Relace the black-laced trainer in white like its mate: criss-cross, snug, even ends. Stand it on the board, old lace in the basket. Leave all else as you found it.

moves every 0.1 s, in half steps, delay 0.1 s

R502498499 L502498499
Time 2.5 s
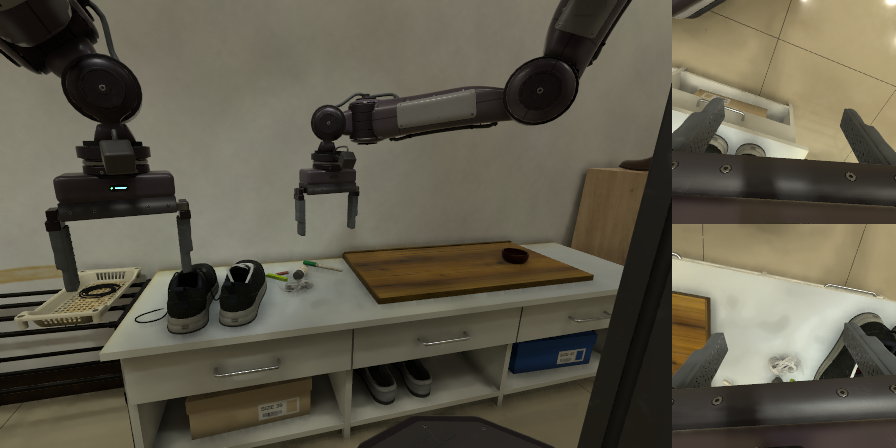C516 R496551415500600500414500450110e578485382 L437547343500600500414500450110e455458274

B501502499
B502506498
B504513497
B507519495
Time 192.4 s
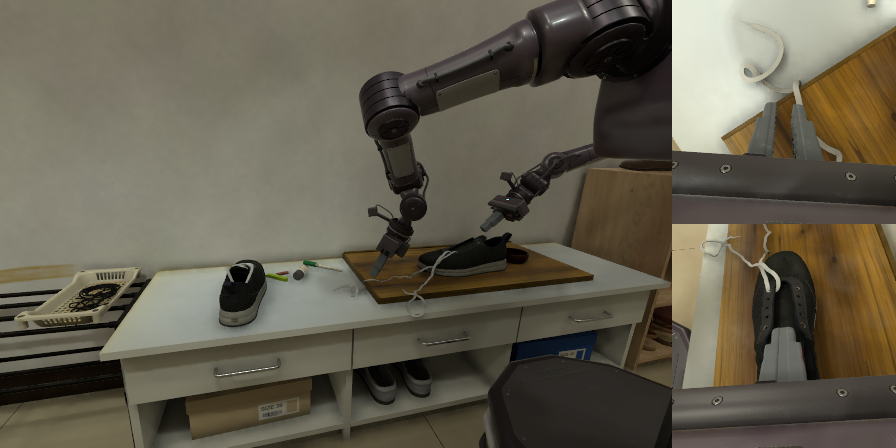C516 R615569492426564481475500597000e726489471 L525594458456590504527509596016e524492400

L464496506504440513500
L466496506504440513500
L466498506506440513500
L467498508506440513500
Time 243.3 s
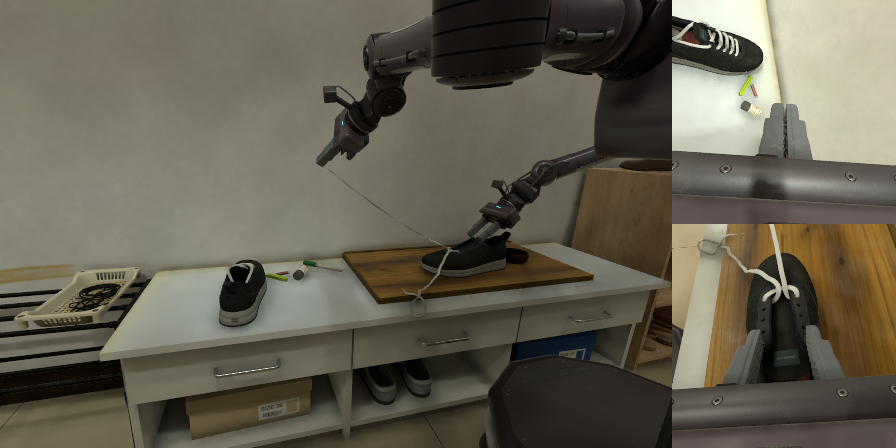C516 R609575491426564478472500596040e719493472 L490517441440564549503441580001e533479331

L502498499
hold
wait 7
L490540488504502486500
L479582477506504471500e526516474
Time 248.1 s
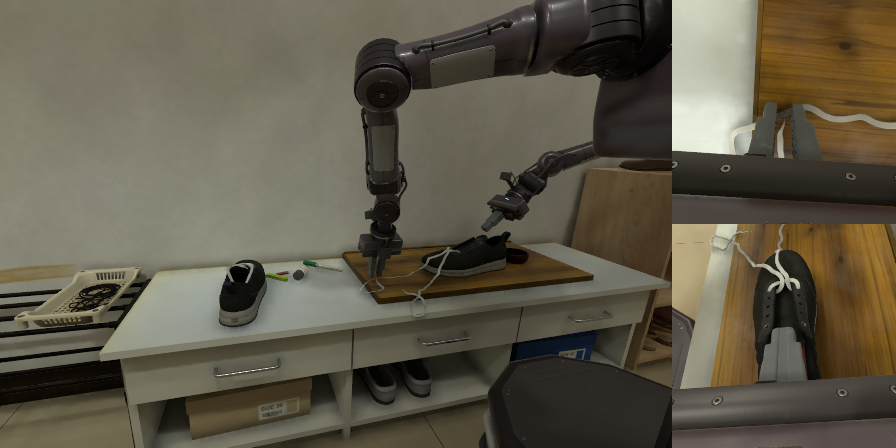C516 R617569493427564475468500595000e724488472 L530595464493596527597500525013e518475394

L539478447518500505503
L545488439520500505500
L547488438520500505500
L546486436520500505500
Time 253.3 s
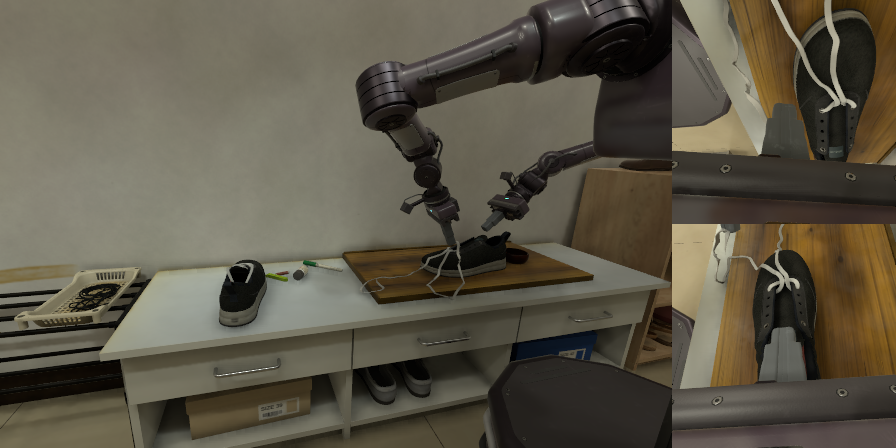C516 R617569493427564475468500595000e724488472 L582572466544589510481498598000e521486395

L503488530476446482500
L505488532478446481500e505506511
L505490532478446481500
L503490530478448481500
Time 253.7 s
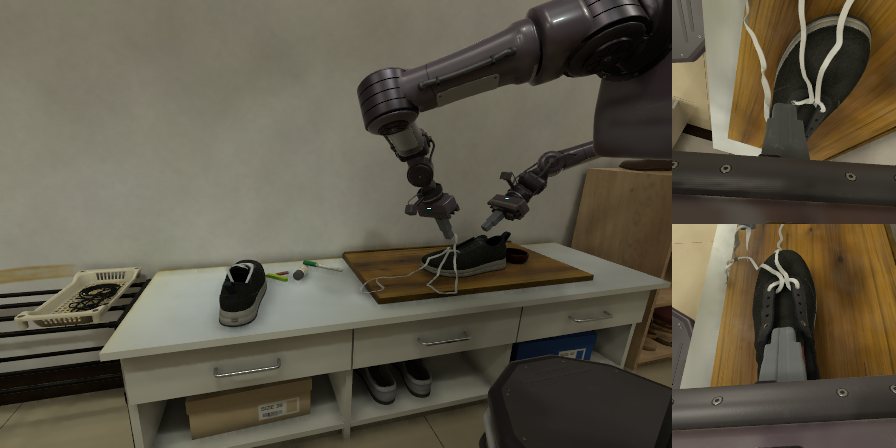C516 R617569493427564475468500595000e724488472 L583569473551585514444520581000e522488397

L503490532478446481500
L506492536476446482500
L507494538475446485500
L507494540475446485500
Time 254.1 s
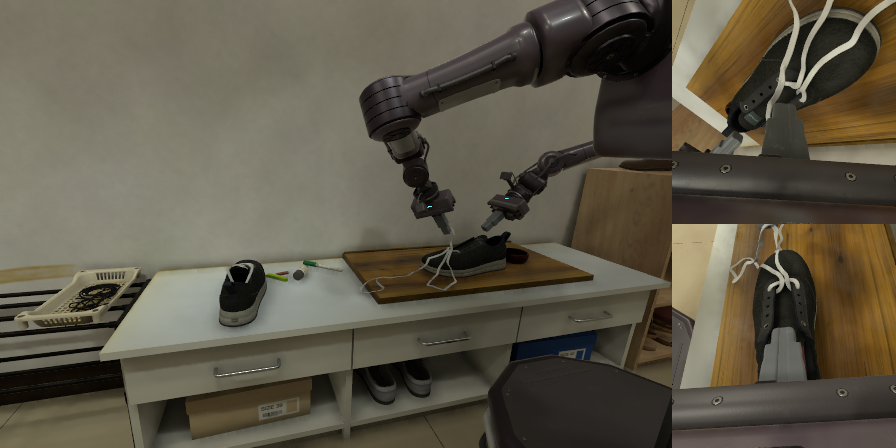C516 R617569493427564475468500595000e724488472 L584568481555581521421541546000e524491398

L507494540475446485500
L507496540475446486500
L507498540475446486500
L509500537477446484500
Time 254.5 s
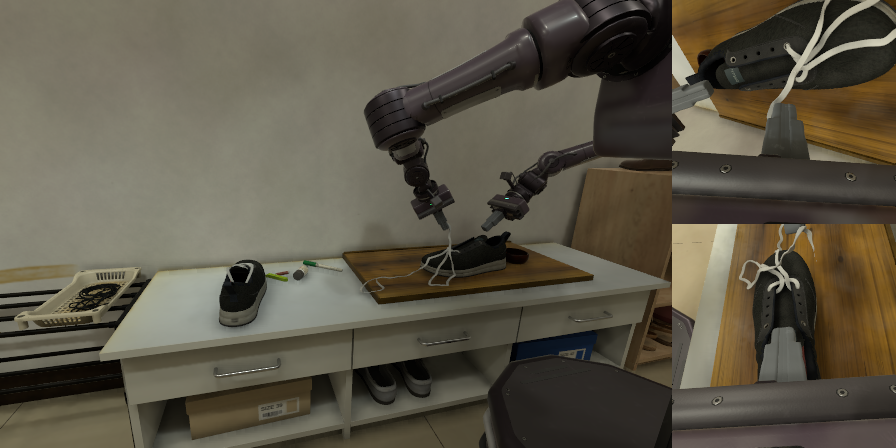C516 R617569493427564475468500595000e724488472 L585568490554580528417555502000e527495401

L509504531479454485500e513514517
L512512519485468492500
L515520508491482496500
L518528497
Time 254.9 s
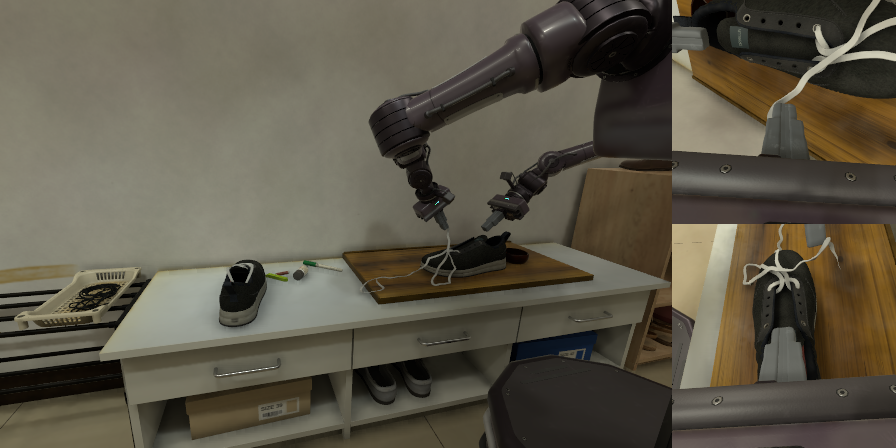C516 R617569493427564475468500595000e724488472 L588570495552579532424560474000e529499404

L514528492500498500500
L507514494
hold
hold
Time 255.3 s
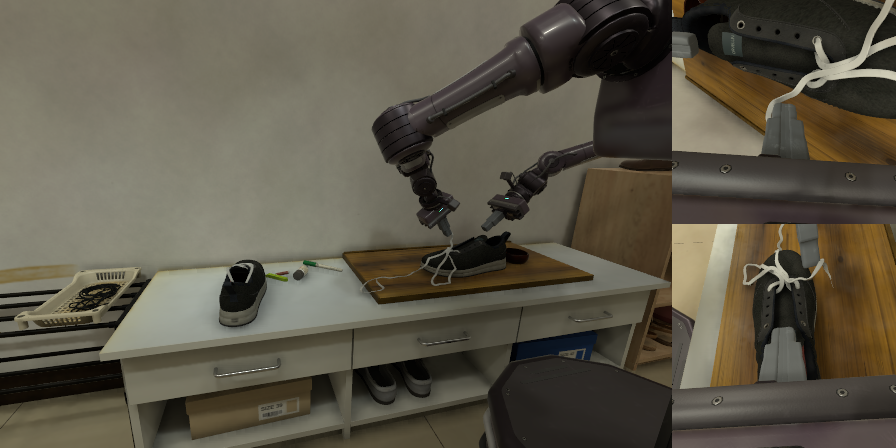C516 R617569493427564475468500595000e724488472 L590574494552579532425560473000e530500403

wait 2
L490506515
L480514531
L475518536
L475516536
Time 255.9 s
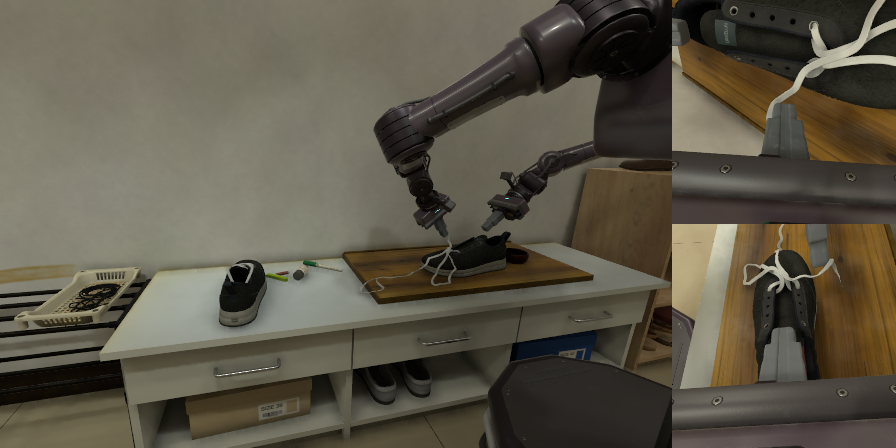C516 R617569493427564475468500595000e724488472 L587577499552579532425560473000e533501408

L474518531
L469520524
L467524516
L468526511
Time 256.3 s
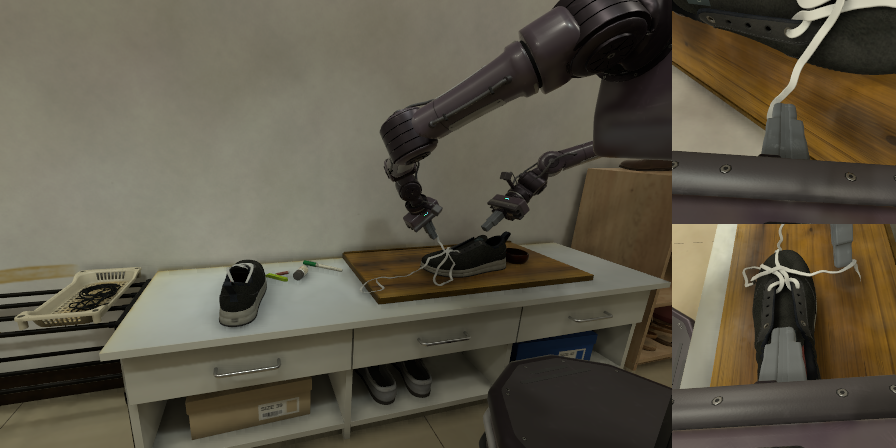C516 R617569493427564475468500595000e724488472 L580581505552579532425560473000e536501413

L464528506
L463528502
L463528501
L462524497
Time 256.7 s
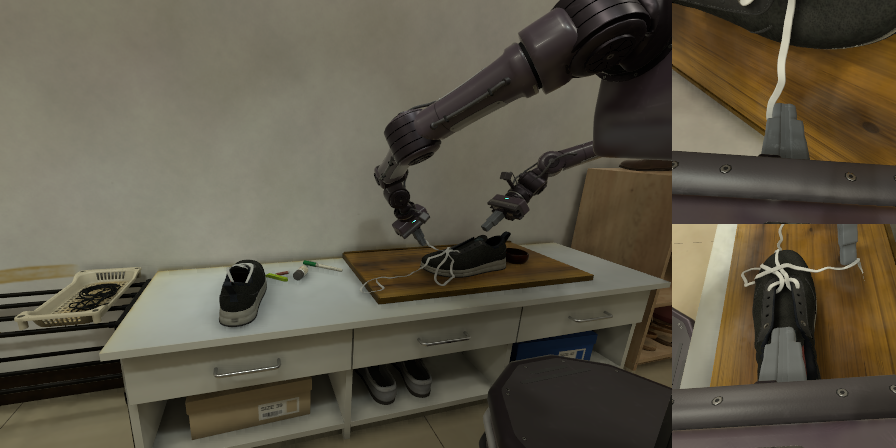C516 R617569493427564475468500595000e724488472 L572588507552579532425560473000e539502416

L460518491
L454514486
L451510483
L453506481
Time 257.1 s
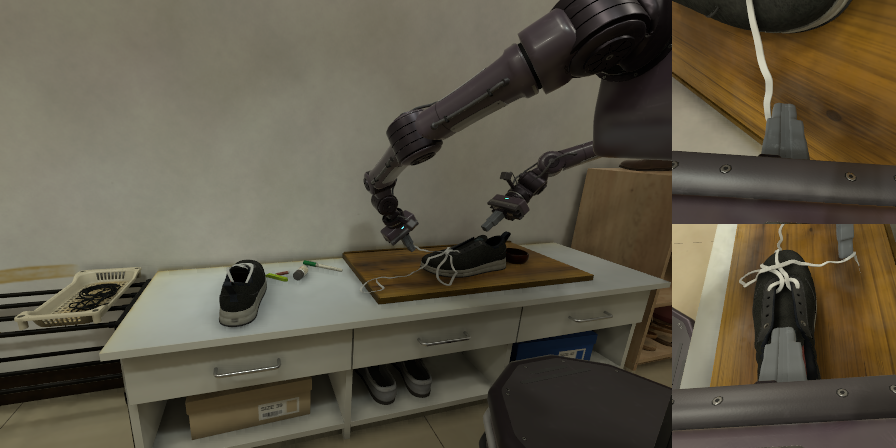C516 R617569493427564475468500595000e724488472 L562592505552579532425560473000e539501417

L452504479
L456504479
L475502486
hold
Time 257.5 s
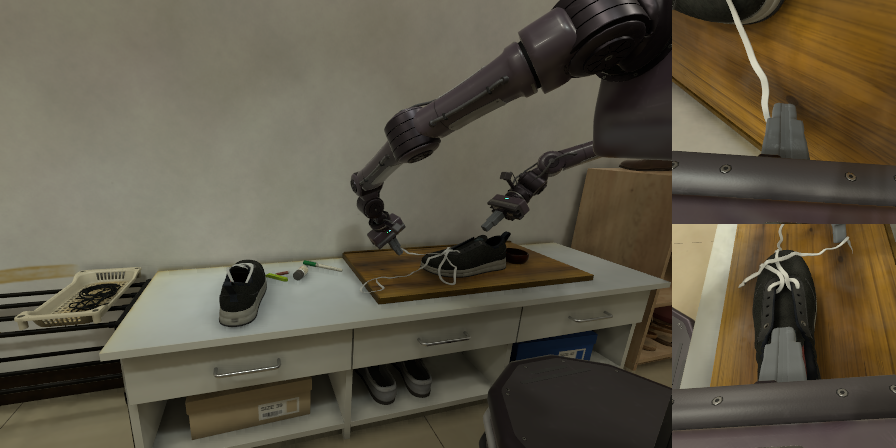C516 R617569493427564475468500595000e724488472 L552594501552579532425560473000e538500417

L502498499
hold
hold
L479498485498504507500
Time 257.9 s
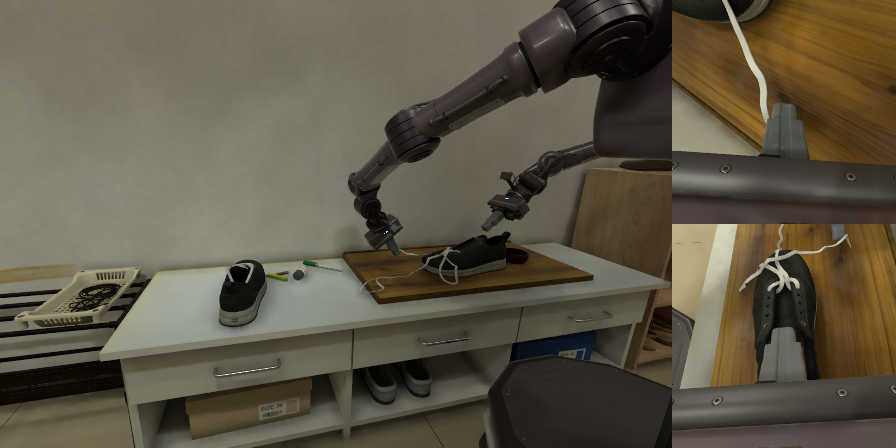C516 R617569493427564475468500595000e724488472 L552594501552579532425560473000e538500417

L455500474496510514500
L445500468494510516500
L447502468492510517500
L447500470492510517500
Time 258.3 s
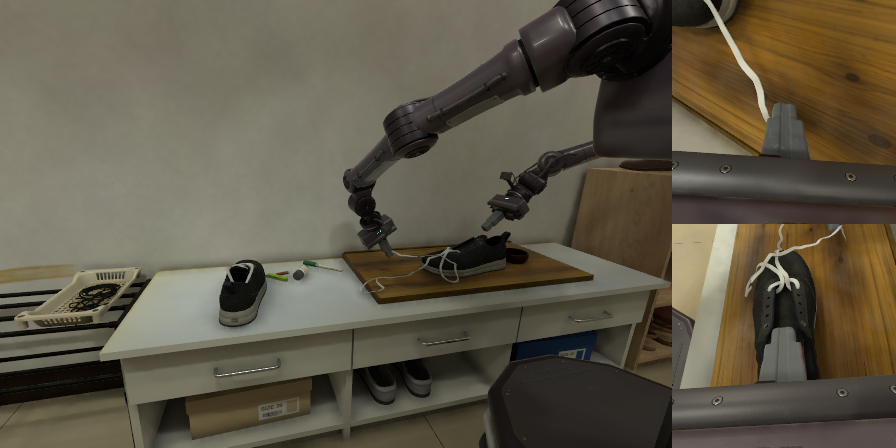C516 R617569493427564475468500595000e724488472 L542595496546585526418551476000e537497418

L449500469492512517500e500478513
L447500468495512518500e495482512
L450500471494510516518e503488512
L472500481
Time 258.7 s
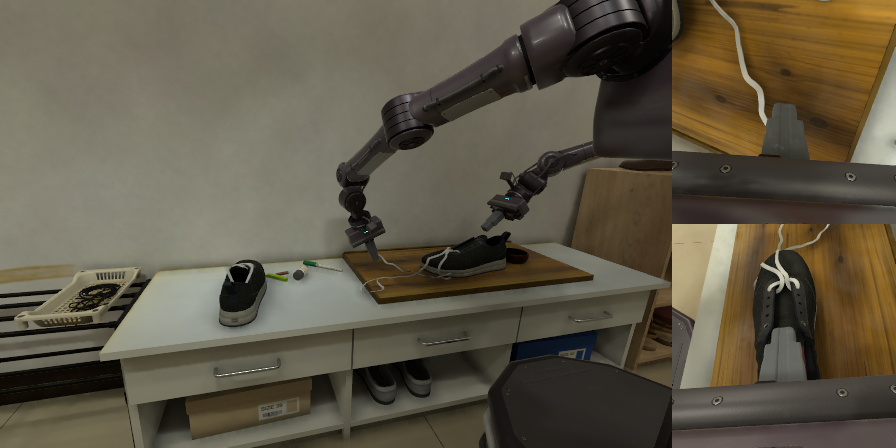C516 R617569493427564475468500595000e724488472 L530595490536591518410539482000e535493419

L494498493499502504500
hold
hold
hold
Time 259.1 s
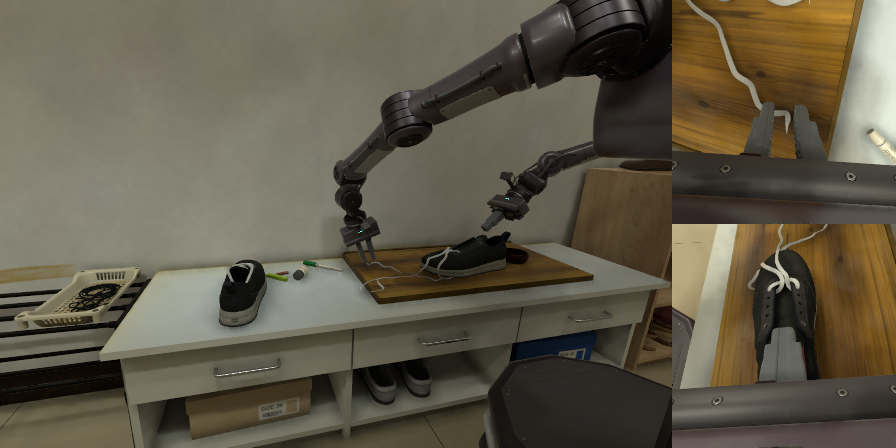C516 R617569493427564475468500595000e724488472 L527595489534593517408536483018e535493419

L501496498499500502500
L500488492498510513500
L498480486499520523500
L497478484498524528500
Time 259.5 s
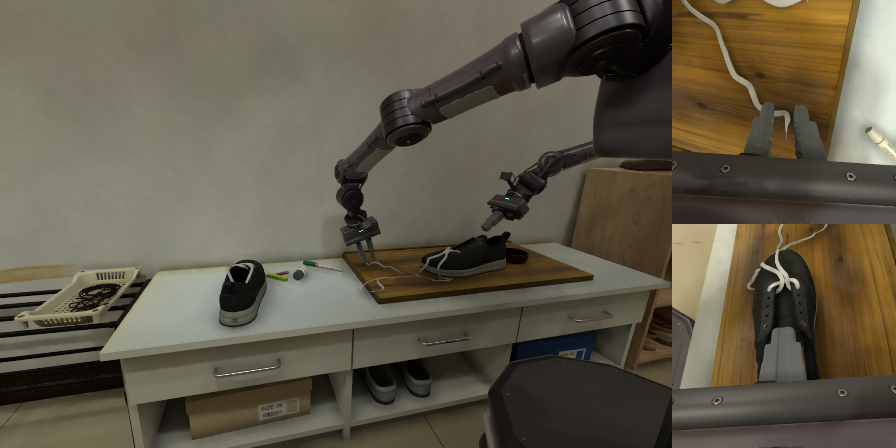C516 R617569493427564475468500595000e724488472 L527594488528595514405530488018e532490416

L495478485496526530500
L495478485496526530500
L496476487496524530500
L495476485496524530500
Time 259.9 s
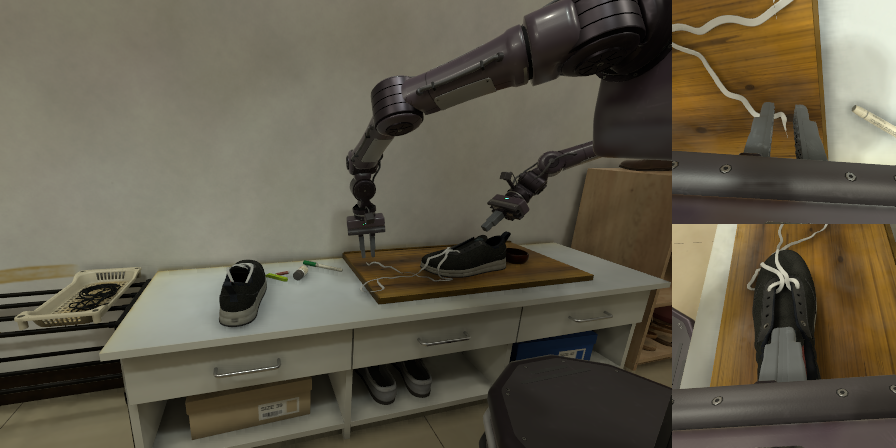C516 R617569493427564475468500595000e724488472 L526590484508599508400507506018e528486413

L497476488498524528500
L495486491497514518500
hold
L502500499501500502500
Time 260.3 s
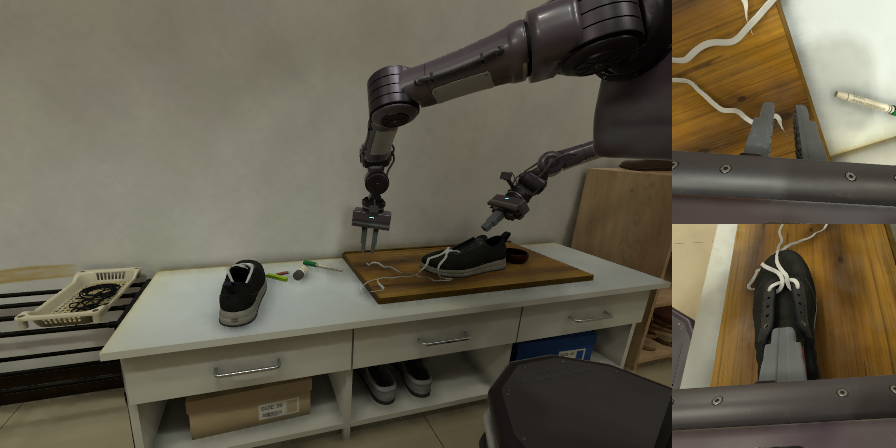C516 R617569493427564475468500595000e724488472 L525586482492600506402491519018e527483412

hold
hold
L503496503498528499500
L504496507496554499500
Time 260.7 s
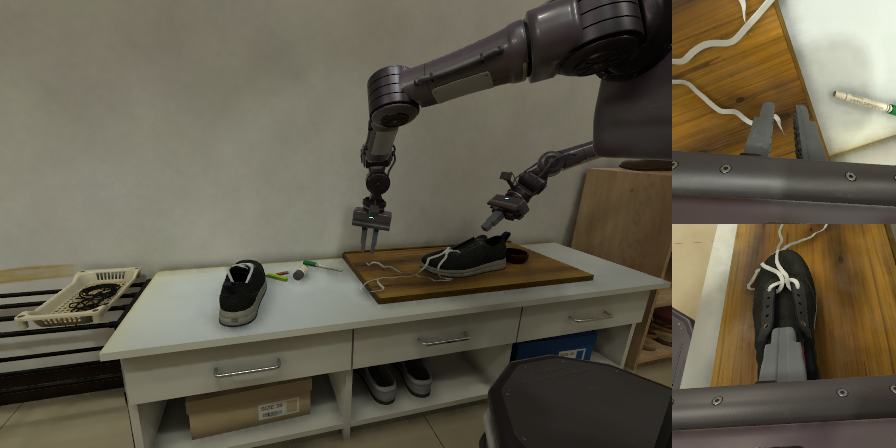C516 R617569493427564475468500595000e724488472 L525586483492599507403491522018e527483412

L505498509496562499500
L503498510496564499500
L503496510496564499500e513488530
L503496510494564500500
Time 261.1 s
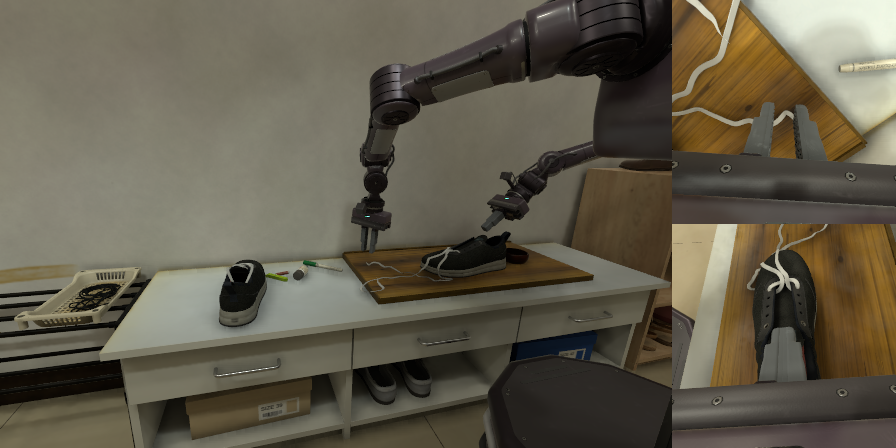C516 R617569493427564475468500595000e724488472 L525586485496600506424493565018e528481416

L503496510494562500500
L504498507496562499500
L502498508496564499500
L502500508496564499500
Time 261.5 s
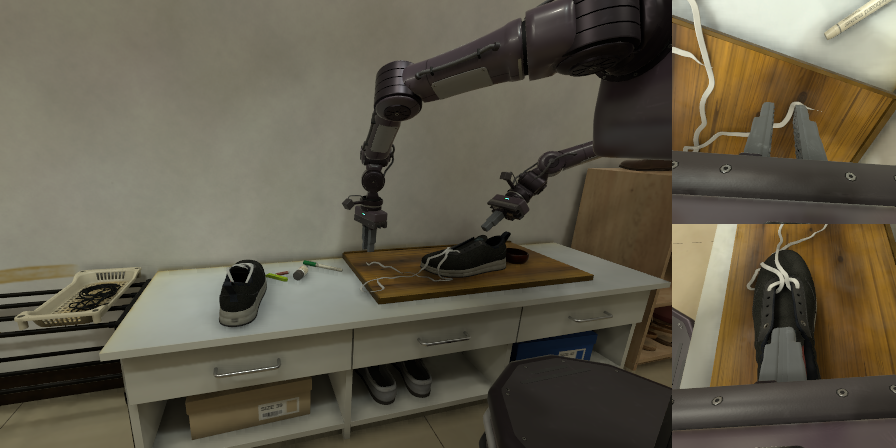C516 R617569493427564475468500595000e724488472 L526586487499600503463497593018e531479421

L504500507496564499500
L503500510498562501500
L503502510500562500500
L502504508500564500497
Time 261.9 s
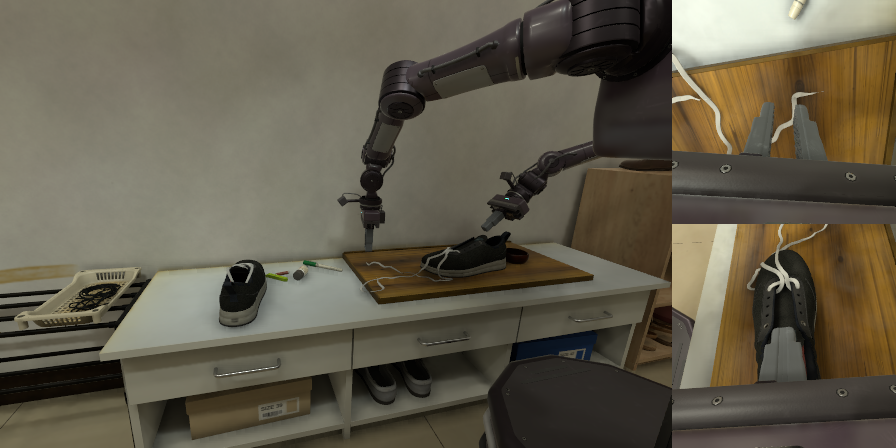C516 R617569493427564475468500595000e724488472 L526587489500600500511500599018e535478426

L501504510500564500500e523494529
L501504510500564500500
L503504510501562502500
L503504510501562502500
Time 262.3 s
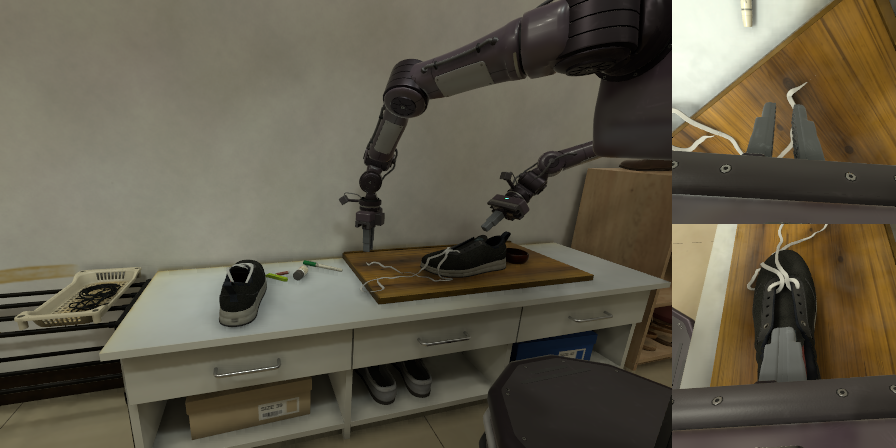C516 R617569493427564475468500595000e724488472 L526588492500600500557500582015e539476430

L503504510500564500500e522512517
L502506508500564500500e520516513
L502506508500564500497e521520515
L502504508500558500500e520518513
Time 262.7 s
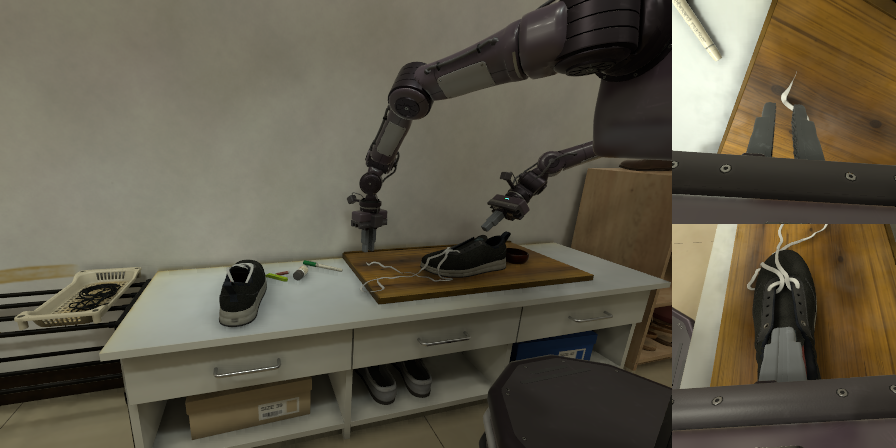C516 R617569493427564475468500595000e724488472 L527590494500600500589500546015e542478433

L503502503500536500497e515514510
L502500499500512500497
L499498498
hold
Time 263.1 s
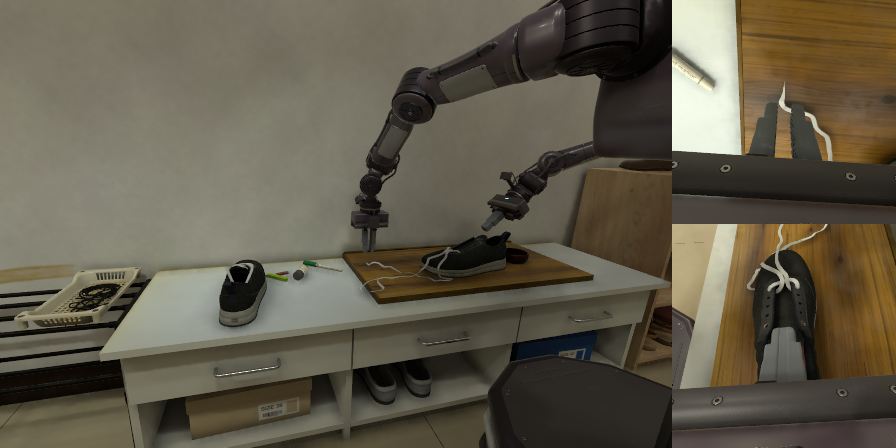C516 R617569493427564475468500595000e725488472 L527591495500600500597500525012e543480434

hold
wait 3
L501496496
hold
hold
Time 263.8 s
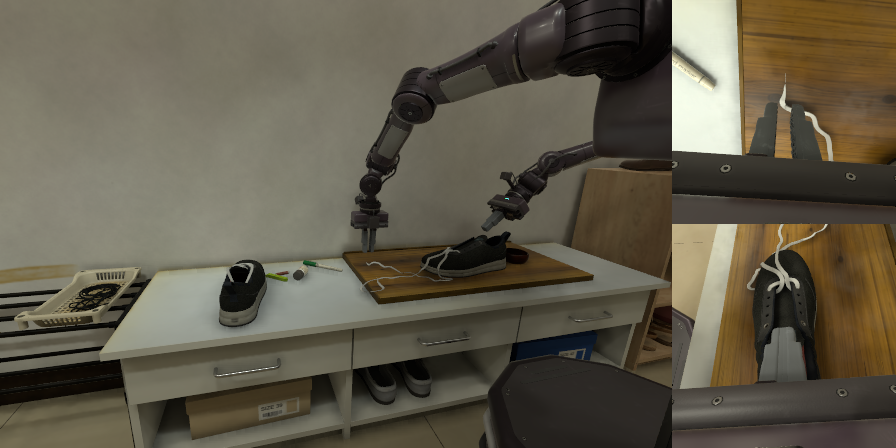C516 R617569493427564475468500595000e725488472 L527590495500600500597500525012e543479434

hold
L501508496519496507500
L501516496537492514500e424500420
L501514496547488518500
L502512499549488517500
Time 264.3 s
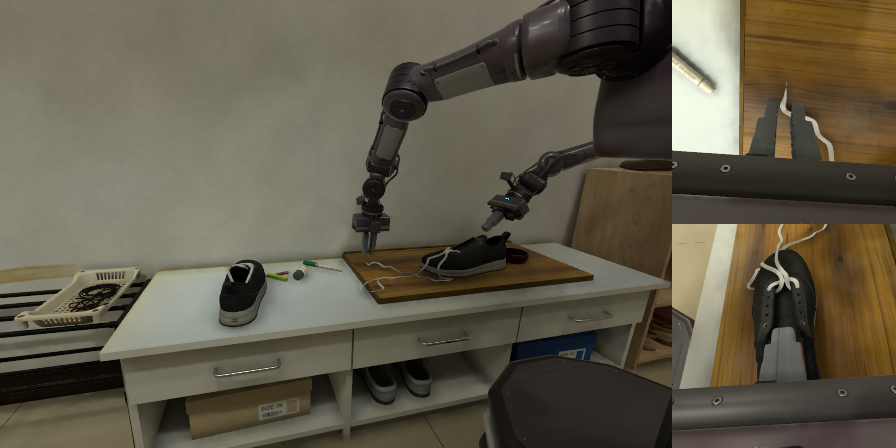C516 R617569493427564475468500595000e724488472 L526593495493598518596502529012e531479420

L504514499549488517500
L501514498549488517500
L501512496549488517500
L500512494546488516500
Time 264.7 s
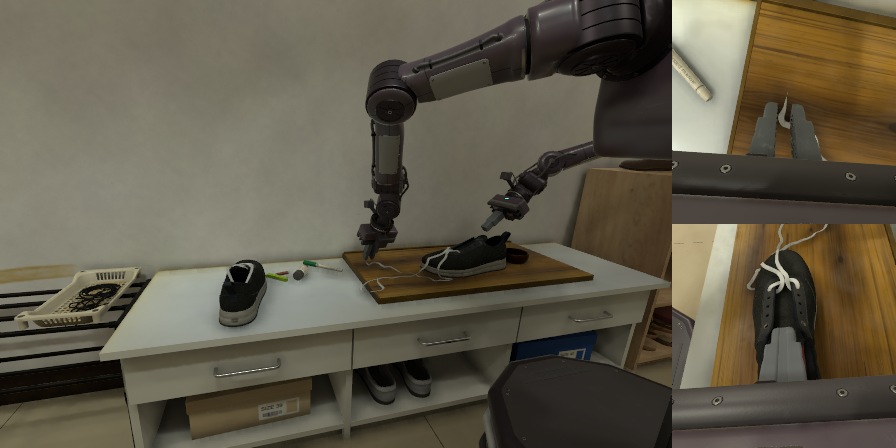C516 R617569493427564475468500595000e724488472 L527596495477584550592502539012e525484408

L500514494531492512500
L502516493514498506497
L501510498
L502504499
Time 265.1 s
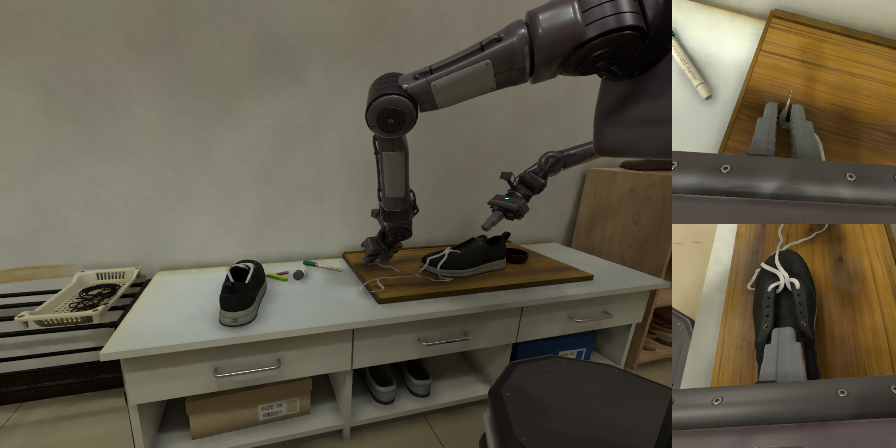C516 R617569493427564475468500595000e724488472 L527599494469571564590500544012e526488407

L502500499
L502500499500500500497
L501500498500500500497
hold
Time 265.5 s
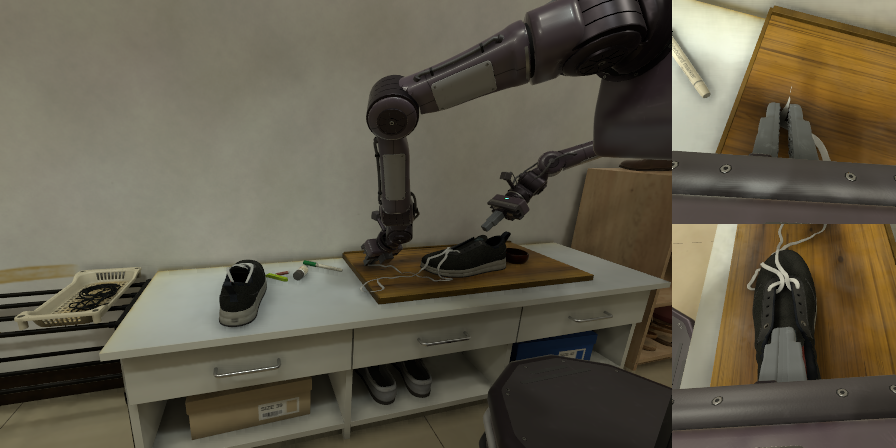C516 R617569493427564475468500595000e724488472 L527600494469571564590500543003e526489407

L502500499500500500497
hold
hold
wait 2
L500470500500500500505
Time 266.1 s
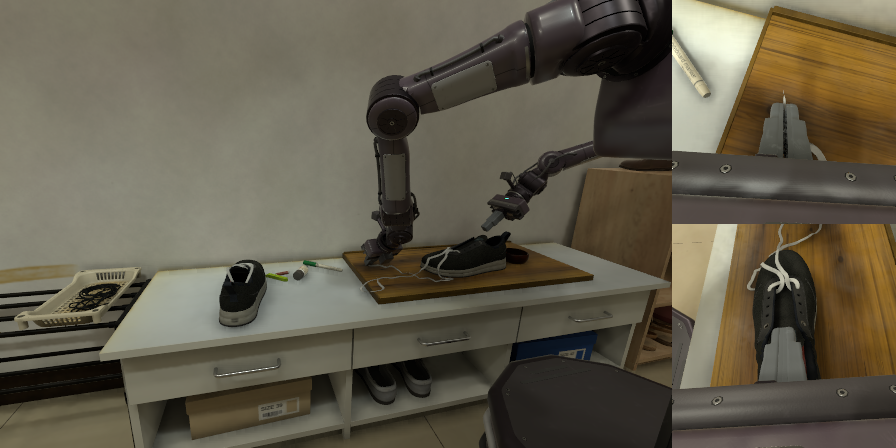C516 R617569493427564475468500595000e724488472 L527600494469570564590500544001e526489407

L497440497499500498500
L485426492500494494500
L472428483500486485500
L455426476500478477500e474454447
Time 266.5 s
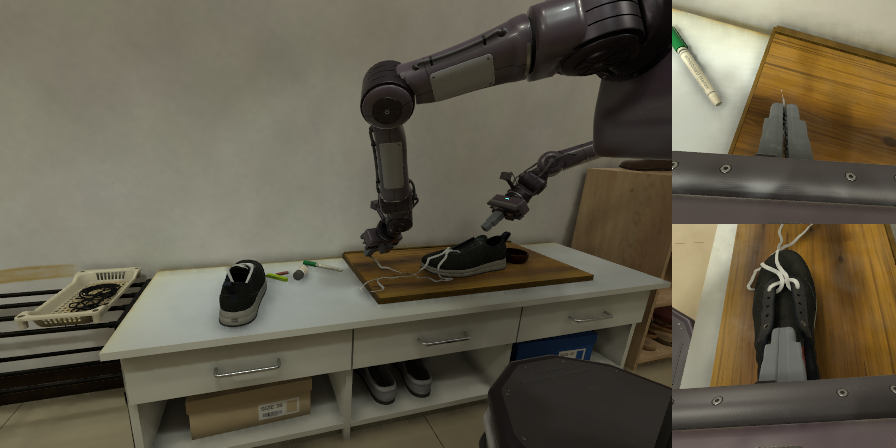C516 R617569493427564475468500595000e724488472 L524588492470572563588497547002e520480398

L442428467498474473500e477452444
L437428464499472469500e482458439
L437428464499472469500e487466435
L440426467499472469500
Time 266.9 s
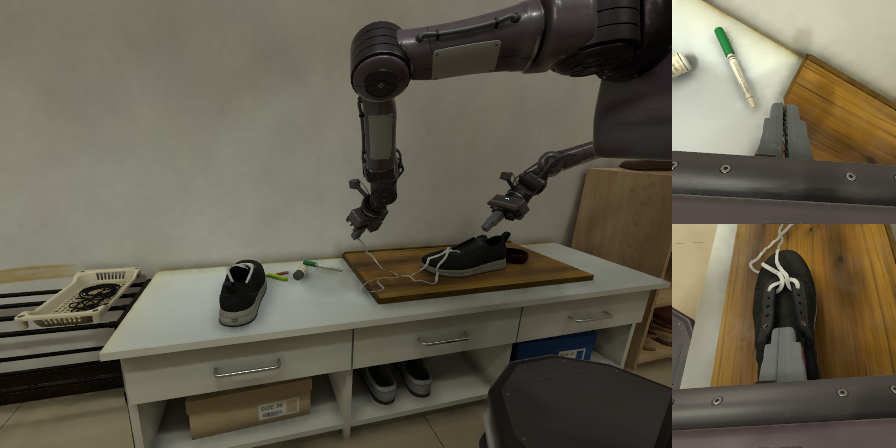C516 R617569493427564475468500595000e724488472 L512572486474578557575479563002e516471383

L445424470499470469500
L458424479499466467500
L471424488498464463500
L484424496498462459500
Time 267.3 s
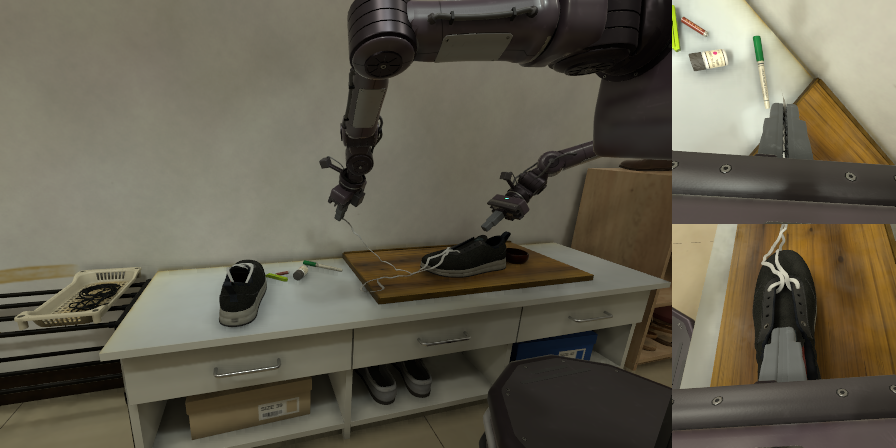C516 R617569493428564475468500595000e724488472 L501555480482584551550463579002e515466375

L492422502499458454500
L497422505499458454500
L500422508497458455500
L505430509497458455500
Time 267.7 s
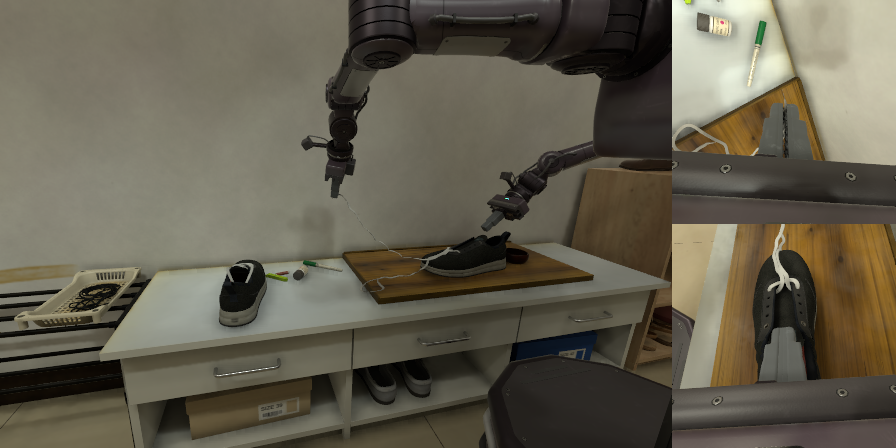C516 R617569493427564475468500595000e724488472 L499538480496588547508454588002e515464376

L514442511498458457500
L529468514495458462500
L546494516488460466500
L566524518485462469500
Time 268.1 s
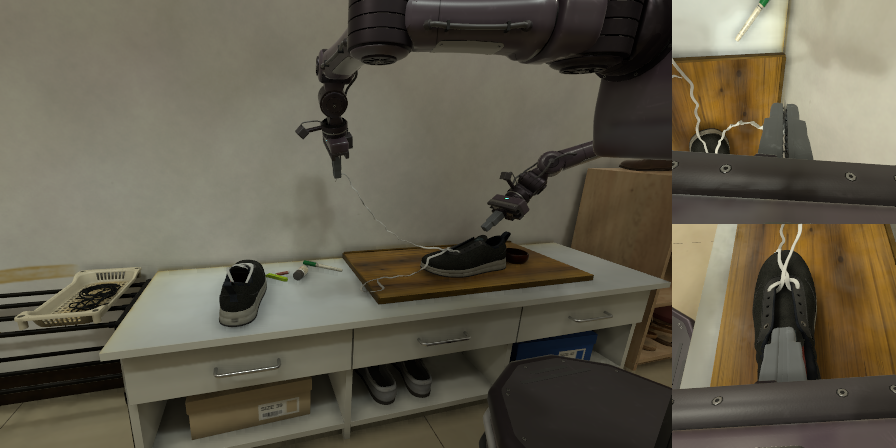C516 R617569493427564475468500595000e724488472 L503529483510589544465461586002e515463382

L577546521483462472500e504502543
L583558521481462470500e504508551
Re496498501 L586554523481462470500
L585558521481462472500
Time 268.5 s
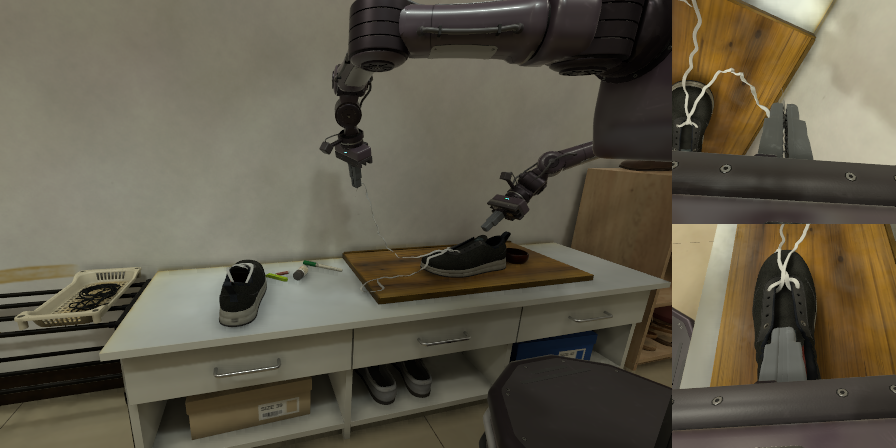C516 R617569493427564475468500595000e725488473 L520539488519592536435484575002e517465392

R499498498 L585556521483462472500
L585558521483460470500
L586556523481460470500
L586556525481462472500
